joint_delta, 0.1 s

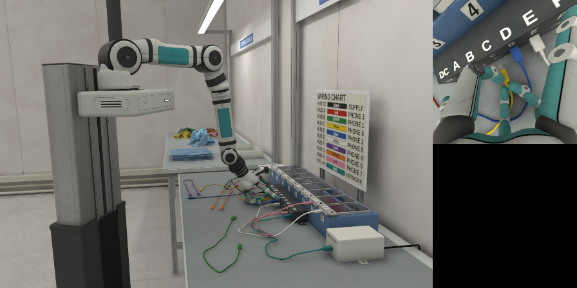R joints -52 83 89 -146 29 -12, 472 423 869, 53 25 -81, -70 -41 -58, 12, tips 0 -14 133, 113 -37 129, 9 11 133, -9 11 133, -113 -37 129. Torso joints 994. Base. Camera 707 -1112 1366, -27 95 -16, 96 27 -3

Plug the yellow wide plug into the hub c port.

R486504486528493484498t500500499i500500500m496498497r503501500l500500500 B505488500
